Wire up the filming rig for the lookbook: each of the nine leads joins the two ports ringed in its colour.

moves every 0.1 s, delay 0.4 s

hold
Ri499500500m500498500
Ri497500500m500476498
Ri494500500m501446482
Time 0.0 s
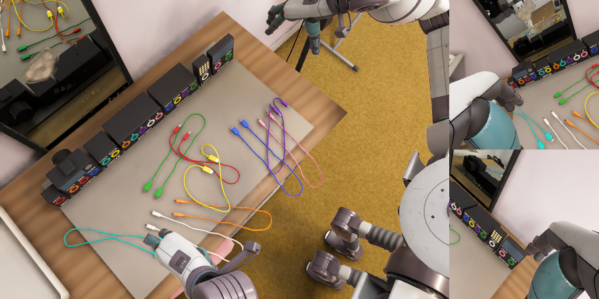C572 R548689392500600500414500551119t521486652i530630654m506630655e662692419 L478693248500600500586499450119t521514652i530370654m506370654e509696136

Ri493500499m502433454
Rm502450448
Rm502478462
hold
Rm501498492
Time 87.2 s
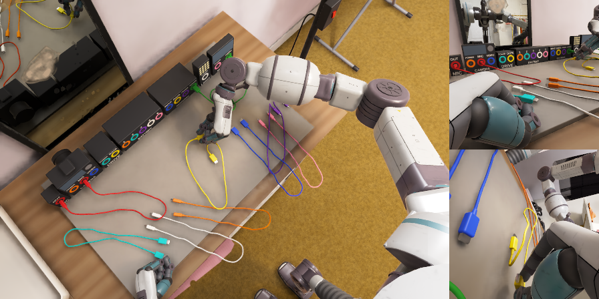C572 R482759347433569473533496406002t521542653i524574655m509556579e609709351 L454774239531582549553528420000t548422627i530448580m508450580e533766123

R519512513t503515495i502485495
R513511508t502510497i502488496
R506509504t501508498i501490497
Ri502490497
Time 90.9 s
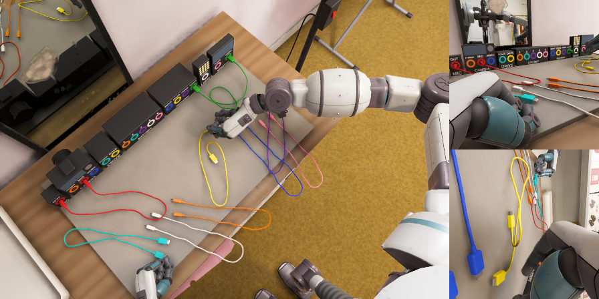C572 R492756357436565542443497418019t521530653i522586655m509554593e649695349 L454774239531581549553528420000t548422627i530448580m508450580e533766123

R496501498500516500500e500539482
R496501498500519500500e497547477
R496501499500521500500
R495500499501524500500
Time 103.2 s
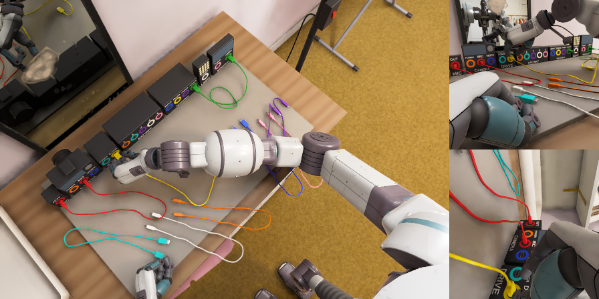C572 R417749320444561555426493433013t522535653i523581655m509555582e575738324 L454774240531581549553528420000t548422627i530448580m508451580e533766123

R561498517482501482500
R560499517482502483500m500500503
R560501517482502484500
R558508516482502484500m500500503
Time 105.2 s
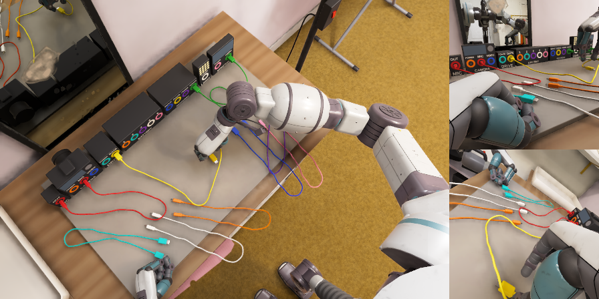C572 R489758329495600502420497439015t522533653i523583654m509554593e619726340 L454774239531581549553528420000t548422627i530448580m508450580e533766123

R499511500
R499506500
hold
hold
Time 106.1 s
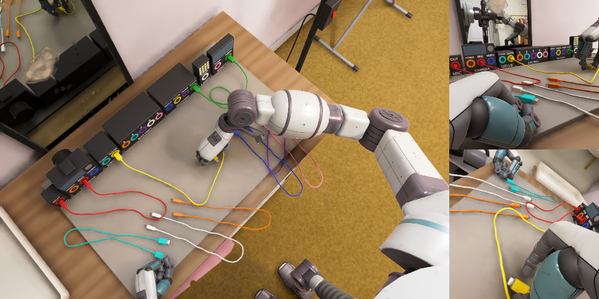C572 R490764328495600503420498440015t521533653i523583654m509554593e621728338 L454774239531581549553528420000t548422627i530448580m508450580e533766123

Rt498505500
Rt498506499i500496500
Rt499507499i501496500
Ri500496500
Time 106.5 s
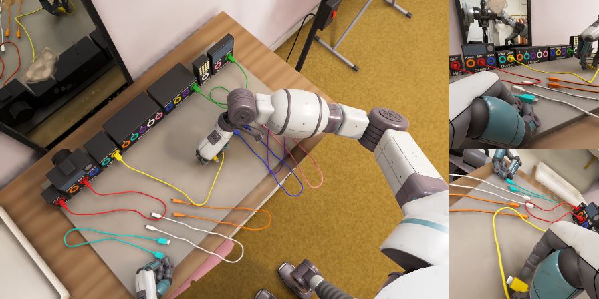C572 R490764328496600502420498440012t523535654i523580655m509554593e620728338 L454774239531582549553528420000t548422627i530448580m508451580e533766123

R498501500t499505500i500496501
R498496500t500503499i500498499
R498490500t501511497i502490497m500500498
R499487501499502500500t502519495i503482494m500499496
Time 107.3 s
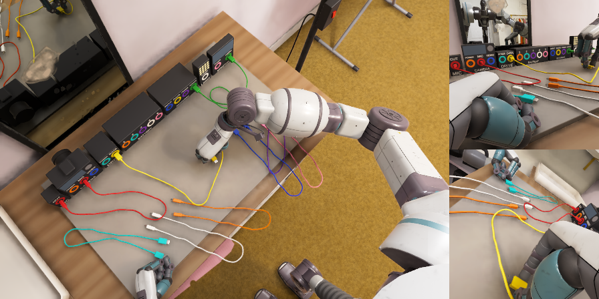C572 R490761328495600502420497440003t521541653i524574655m509554592e620727339 L454774239531582549553528420000t548422627i530448580m508451580e533766123

R496499507500527500500m500500496
R495499508501528500500t500496502i499505502m500501507
R496500505501520500500t500499502i499503502
Ri500502502
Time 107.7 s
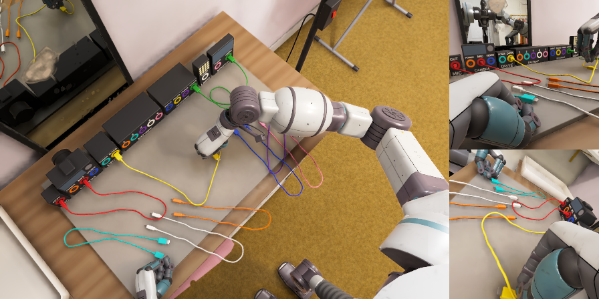C572 R489758330496600502410497458000t522550651i525565653m509554586e623728338 L454774239531581549553528420000t548422627i530448580m508450580e533766123

Rt500503501i500498501
Rt500503500i500496500
R499501500500500500500t501506498i501494498m500500499 L499501500500500500500
Rt501514495i502486495m500500496
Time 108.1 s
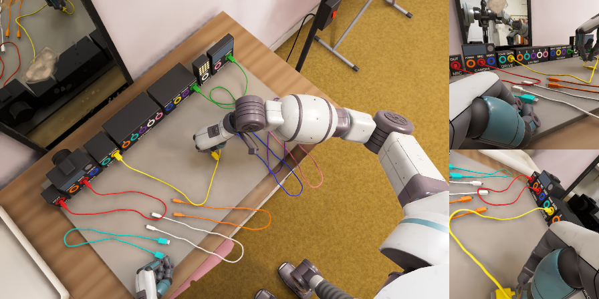C572 R488757333497600504401498489000t521548653i525569655m509554592e625730336 L454774239531581549553528420000t548422627i530448580m508450580e533766123

Rt502520493i503482493
Rm500500496 Lt499498499
Rt502517493m500500496
R500501500501499500500t502513494i503487494m500500498 L499503501
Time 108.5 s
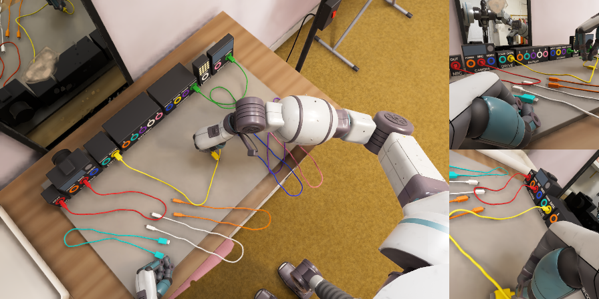C572 R488758333497600504401498490000t521550653i525566655m509555592e625730336 L453774239530582548553528420000t548422627i530448580m508450581e533766123

R499502498503497500500t501499497i501500498m500500502 L500506501m499500500
R500503496506493501500t501484500i499516501m500500506 L500508500
R500505494509489503500t500479500i498520501m500500506 L500510500
R501506492513486504500t500482501i498517501 L500511500m500500501
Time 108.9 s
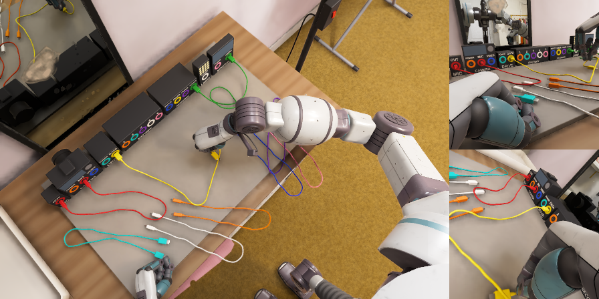C572 R488757333497600504401498489000t521552653i525566655m509555587e625730336 L453774239530582549553528420000t548422627i530448580m508451581e533766123

R501507491516483506500i499507500
R503506492519482508500t500498501i499501500 Lt498499500
R504505494521483510500
R506505495521485512500 Lt497498500
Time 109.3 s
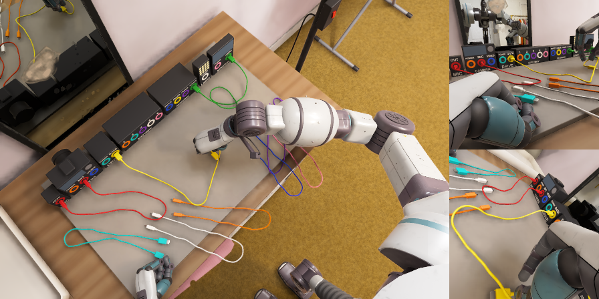C572 R488758331493599515403496477011t521536652i524581655m509554592e627729336 L453774240530582549553529420000t548421626i530448580m507450579e533766123

R506505496520486513500i500499500 Lm500501501
R506504497519487512500
R505504498516489510500t500501500
R503504499512492508500 Li500500499m500502502
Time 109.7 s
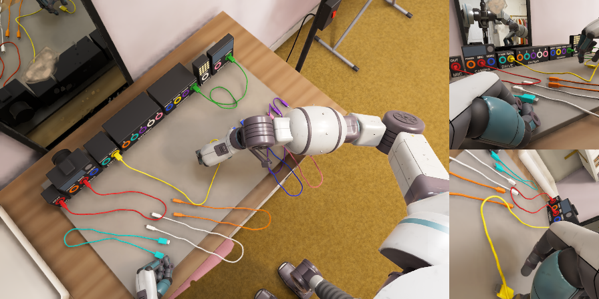C572 R489760329474588539412495452018t521531653i523585655m509555593e637728335 L453774239529582549553529420000t548421626i530448580m508449580e533766123

R502502500508495505500 Lt496499499
R500501500504497503500
R499501500
Lt496498500
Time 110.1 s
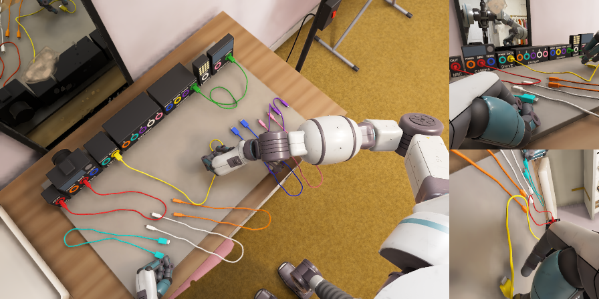C572 R491761328452570553423496436017t521532653i523584655m509555593e648726332 L453774239529582549553529420000t548421626i530447580m508449580e533766123

Lt495498500
hold
hold
hold
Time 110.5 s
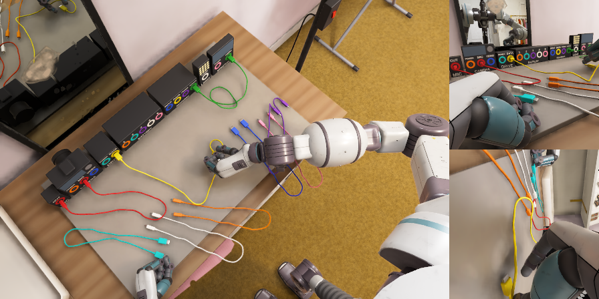C572 R492761328448565555426497433016t521532653i523584655m509555593e649725332 L453774240529582549553529420000t548421626i530447580m508450580e533766123

R498500501
Lt494497500
R498501501
Lt494497499i500499500
hold
R498500501
R497500505 Lt494498499m499501501
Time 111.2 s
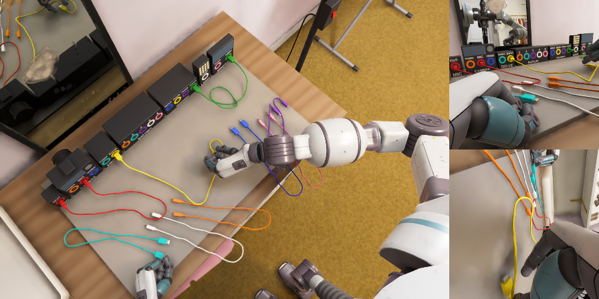C572 R491761328448565555426497433016t521532653i523584655m509555593e649725332 L454774239530582549553528420000t548420627i530447580m508450580e533766123

R496500511501501500500
R493500519501502500500 Lt494498499
R491500523500502500500
R492502521500502500500
R494505515500502500500 Lm500502501
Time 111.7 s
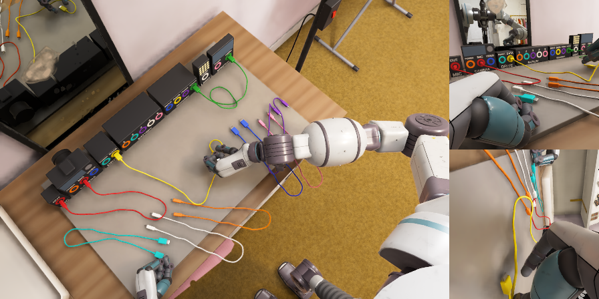C572 R491760330448565555426497433016t521533653i523584655m509555593e649725332 L454774239530582549553528420000t547420626i530446580m507450580e533766123

R496509508 L499511500
R498511503
R499512501
R499511500 Lt494499500m501501502
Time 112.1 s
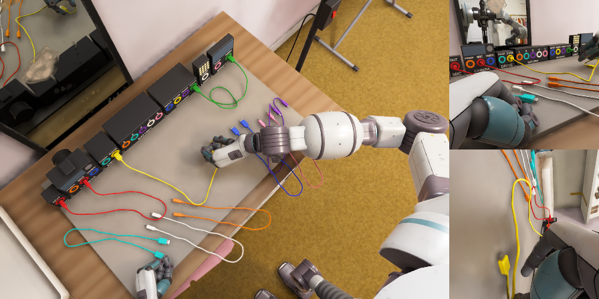C572 R488761339449564557424497436016t521533653i523584655m509555593e646724334 L454774239530582548553528420000t547420626i530446580m507450580e533766123

R498507500
hold
Li500499500
Ri500499499
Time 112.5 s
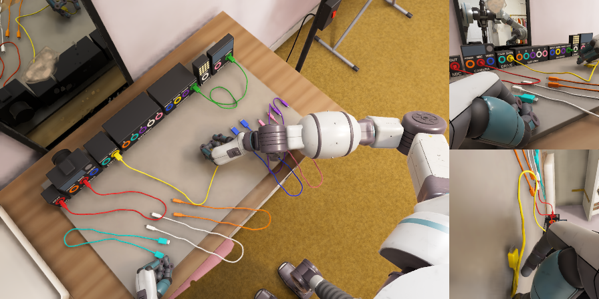C572 R488765340450564558423497436016t521532653i523584655m509555593e646725333 L454774239530582548552528420000t547420626i530446580m507450580e533766123

Rt501502500i500497500
Rt501505500i501494500 Lt493499501i500500499
R498501501i500495500
Rt501505500i501493500 Li500499499
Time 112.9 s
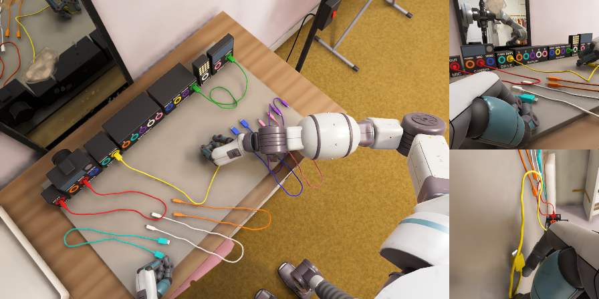C572 R488765340450564558423497436016t521532653i523584655m509555593e646725333 L454774239530582549552528420000t547420625i529445579m508450580e533766123

Rt500505500i500493500
Rt500505500i501494500
Rt500505500i501492500
Rt500505500i501491499 Li499500499m500502501
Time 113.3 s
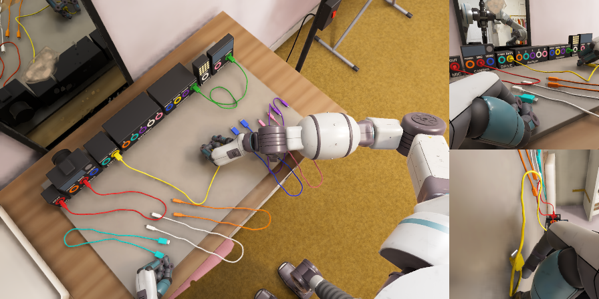C572 R488765340450564558423497436010t521536653i523579655m509555593e646725333 L454774239530582549552528420000t547420626i529444579m508450580e533766123

Rt500505500i501491499 Lt493500501
R499502501t500505500i501490499 Li500500499
Rt500506500i501491499 Li500502501
Rt500506500i501491498 Lm500501501
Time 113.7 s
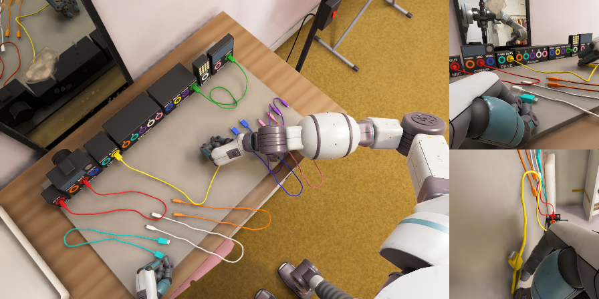C572 R488765340449564558423497436002t521541653i524574656m509555593e646725333 L454774239530582549552528420000t546419626i529443579m508450580e533766123

R499501501t501506500i502491498 Li500502501
R499496501t501507499i501496499
R499489501t501509499 Li500500499
R498484500498501499500t501509497i501492497m500500499 Lt494500501i500501500
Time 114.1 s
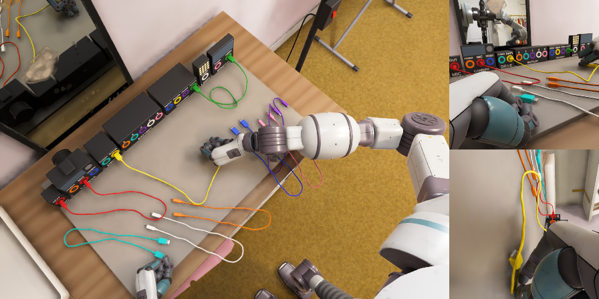C572 R488765340449564558423497436000t520546654i524568656m509555593e646725333 L454774239530582549552528420000t546420626i529444579m508451580e533766123

R497482500496502498500t502514495i502484495m500499496 Li500500499
R496482501492505495500t503519492i504478491
R494480502488508493500i504480492m500500496
R492477501483511490500m500500496 Li500499500
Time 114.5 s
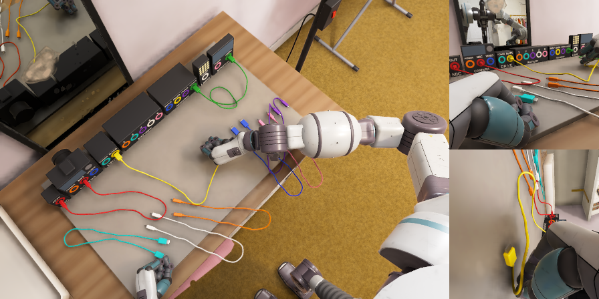C572 R488761340450565557423497437000t520551654i525566655m509555593e646724334 L454774240530582549553528420000t546420626i529444579m508451580e533766123

R491474502479513488500t503515495i502486495m500500496 Lm500500501
R491473503478514488500t502512496i500488496m500500496
R491475503478515488500t501505498i499495498m500500496
R491480503479516489500t501500499i500501500m500500496
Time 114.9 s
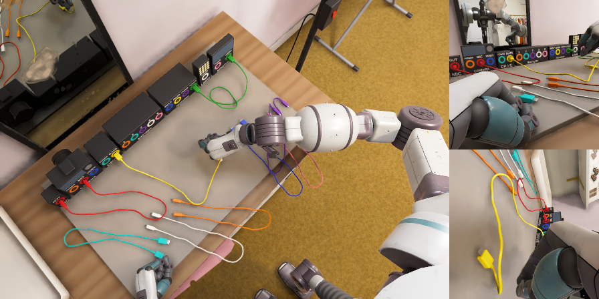C572 R487753340463579550416494446000t521551653i528564655m509554588e639722338 L454774240530582549553528420000t546420626i529444579m508451580e533766123

R491484503480518492500t501500499i500503501m500500501
R491492502482521495500m500500506 Lt494501502
R492497501485523497500t501504499i500502500m500500508
R492500500490524498500t501508498i501495498m500500504
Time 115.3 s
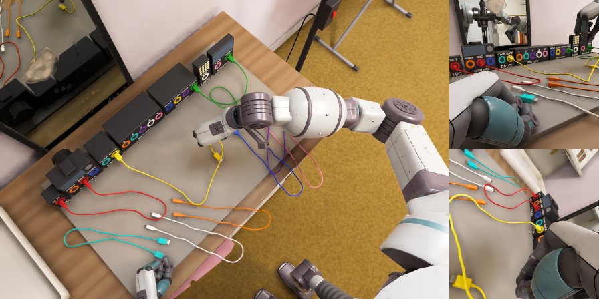C572 R485742340486595526405495468000t520548654i526563655m509554582e624721343 L454774239530582549553528420000t546420626i529443579m508450580e533766123

R492501499496525498500t502514495i502487495m500501499
R492502497503526498500t502514495m500500496
R491504495509525497500t501505498i500495498m500500496 Lm500501501
R491509495514524494500t500501500i499498500m500500496
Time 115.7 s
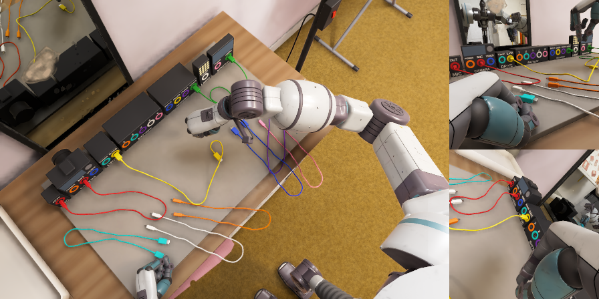C572 R483740340497600506400496502000t520550653i526566655m509554589e617724342 L454774239530582549553528420000t546420626i529443579m508450580e533766123

R491515495517522492500t500501499
R490523494519519489500i501498499
R490529494520517487500i501498499m500500501 Lm499502501
R490532494521516486500
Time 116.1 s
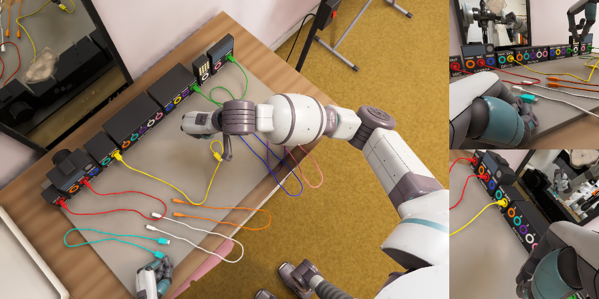C572 R480741339506599515408499538000t520551652i526566655m509554584e607729338 L454774239530582549553528420000t546420626i529443579m508450580e533766123

R490532495521515485500m500500502e454503487 Lt494501502
R488529492518513487500e456502486 Li501501500m500501501
R485525490514510490500
R483519486508505494500
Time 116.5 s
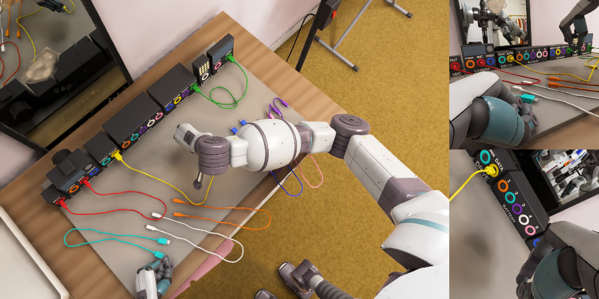C572 R478752337529589536422500562000t520550652i527566655m509554584e589733333 L454774239530582549553528420000t546420626i529443579m507450580e533766123

R482513485
R485510488501500499500
R490510492
R495507496
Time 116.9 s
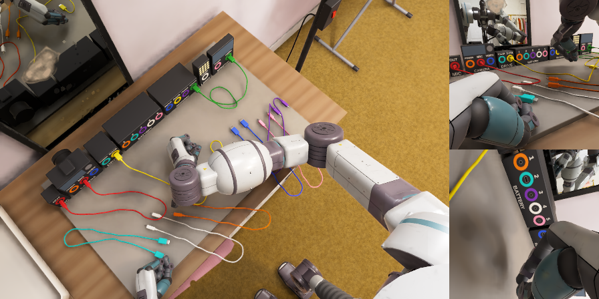C572 R474762334547575547432497573000t520550652i527566655m509554585e573734327 L454774240530582548553528420000t546420626i530444579m507450580e533766123

hold
Lm501501501
R498503500
Rt501502500 Li500500499
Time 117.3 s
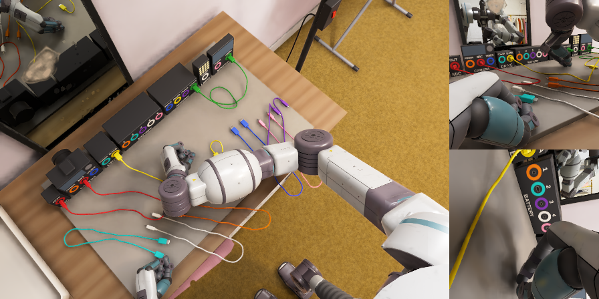C572 R470764330548574547432497573000t520550652i526566655m509554585e568736323 L454774240530582549553528420000t546420626i530444579m507450580e533766123

Rt501496501i500503501m500500502
Rt501486501i499514501m500500505 Lt495502502
Rt501480501i498524502m500500507
Rt500483500i497524501 Lt495502503m500501501
Ri497517499
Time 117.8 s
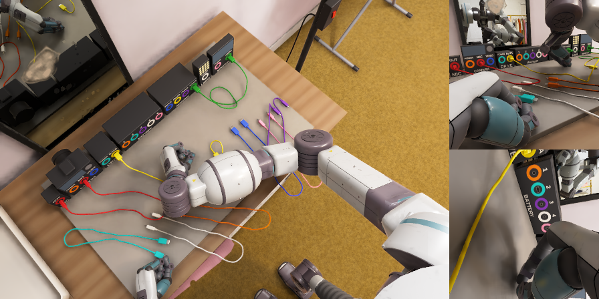C572 R470764330548574547432497573000t520549652i526566655m509554585e568736323 L454774239530582549552528420000t546420626i530443578m508450580e533766123

Rt500497500i497508498
Ri498500498m500500501
Ri500497500 Lm500500501
Ri501495500
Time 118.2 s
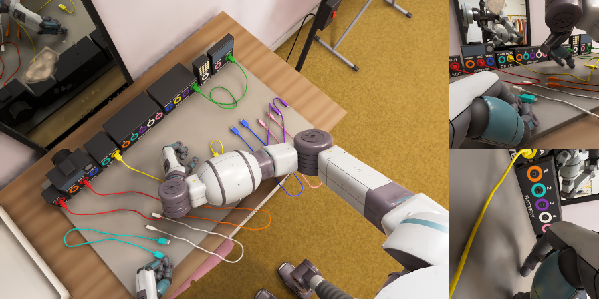C572 R469765330548574547432497573021t520530653i524589656m509554592e568736323 L454774240530582549553528420000t546420626i530443578m508450580e533766123

R498500500
R499494501i500498500
R500488501t501501500i500499500
R500485501500497500500e502492508 Lm499501501
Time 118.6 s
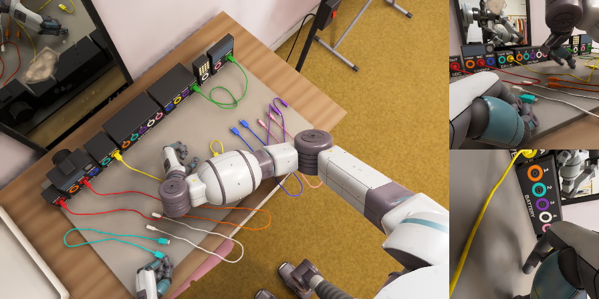C572 R470765330548574547432497573021t521530653i523588655m509554593e568736323 L454774239530582549553528420000t546420626i530443578m508450580e533766123

R501486501500494499500i500499500e506491511
R501490500500487499500e515492514
R501497499500480499500e526493518
R502498498501474500500 Lt496503502
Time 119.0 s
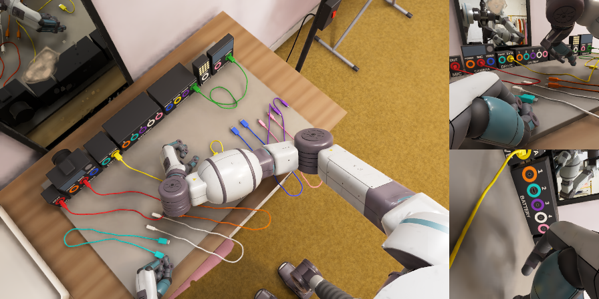C572 R470760330546574548431497572020t521530653i523586655m509554593e569734325 L454774239530582549553528420000t546420626i530443578m508450580e533766123

R503498498501471499500
R503498499501470499500
R503499500501470500500e545480525
R503500500500469500500 Lm500500501
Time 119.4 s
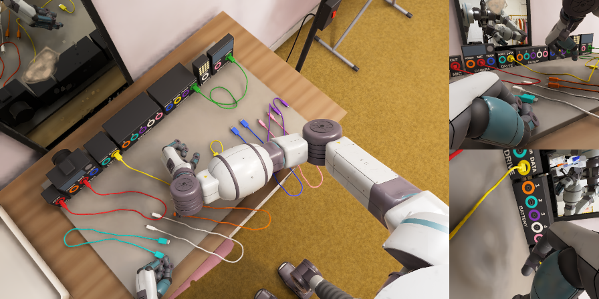C572 R470757330532573560414497550019t521530653i523585655m509554593e578730332 L454774240530582549553528420000t546420626i530443578m507450580e533766123

R503500501500469500500
R504501501500469500500
R504501502500469500500e544468520
R503501502500469501500e540464519 Lt496503504
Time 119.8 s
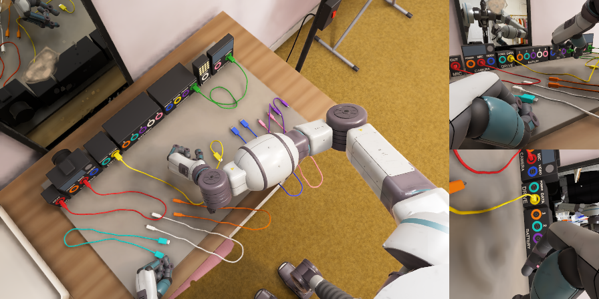C572 R471756330503571570400497508019t522530653i523585655m509554593e596723342 L454774240530582549553528420000t546420625i530443578m507450580e533766123

R503502503500469501500
R503502503500469500500
R502501504500470500500 Lm500501502
R501501504499475500500e511458514
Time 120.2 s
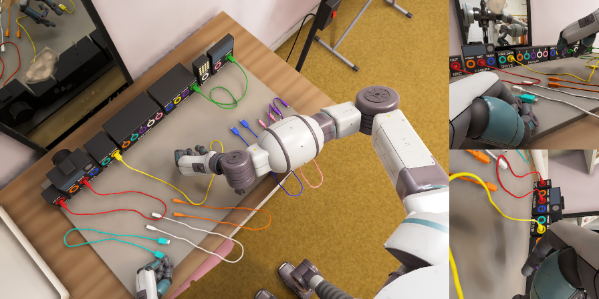C572 R472755330472570566407497463019t522530653i523585655m509554593e614710350 L454774240530582549553528420000t546420625i530443578m507450580e533766123

R500501504499480500500e504465511
R500502503499482500500e498466510
R499502503499484500500e493464510
R498500503499488500500
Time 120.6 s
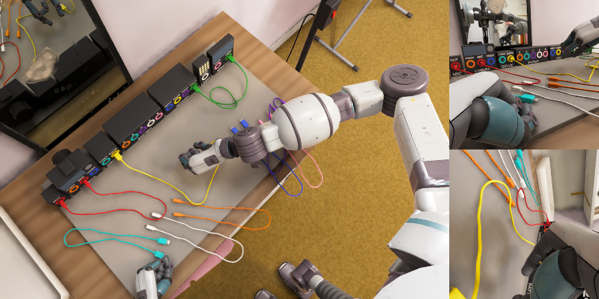C572 R472755330447569550430498428019t522530653i523585655m509554593e623693356 L454774240530582549553528420000t546420626i530443578m508450580e533766123

R498501503499491500500e489470507
R498501502500492500500
R499502503500493500500
R499501503500493499500
